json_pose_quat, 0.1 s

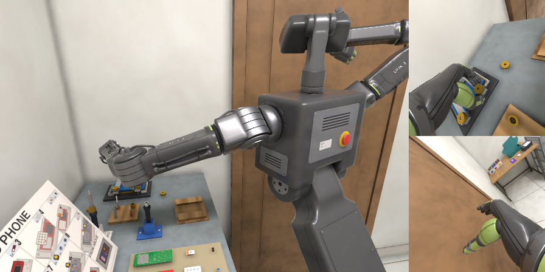R 215 -382 586, 82 -55 -14, -57 -80 -20, 96, tips 15 -12 123, 21 106 124, 4 106 125, -13 107 122, -28 104 102. L 498 436 61, 0 1 -100, -64 77 1, 30, tips 15 -24 124, 24 -69 126, 6 -68 125, -10 -41 58, -22 -41 52. Base. Camera -447 625 578, 83 -46 -32, -49 -87 -2
{"right": {"position": [0.215, -0.382, 0.586], "rotation": [0.126, 0.697, -0.294, 0.642], "gripper": 0.096, "thumb": [0.015, -0.012, 0.123], "index": [0.021, 0.106, 0.124], "middle": [0.004, 0.106, 0.125], "ring": [-0.013, 0.107, 0.122], "little": [-0.028, 0.104, 0.102]}, "left": {"position": [0.498, 0.436, 0.061], "rotation": [0.001, -0.342, 0.940, 0.003], "gripper": 0.030, "thumb": [0.015, -0.024, 0.124], "index": [0.024, -0.069, 0.126], "middle": [0.006, -0.068, 0.125], "ring": [-0.010, -0.041, 0.058], "little": [-0.022, -0.041, 0.052]}, "base": [0.000, 0.000, 0.000]}

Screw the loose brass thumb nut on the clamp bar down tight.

{"right": {"rotation": [0.126, 0.697, -0.294, 0.641]}, "left": {"rotation": [0.006, -0.495, 0.869, 0.006], "gripper": 0.033, "thumb": [0.015, -0.023, 0.124], "index": [0.024, -0.072, 0.126], "middle": [0.006, -0.070, 0.125], "ring": [-0.010, -0.041, 0.064], "little": [-0.021, -0.039, 0.055]}}
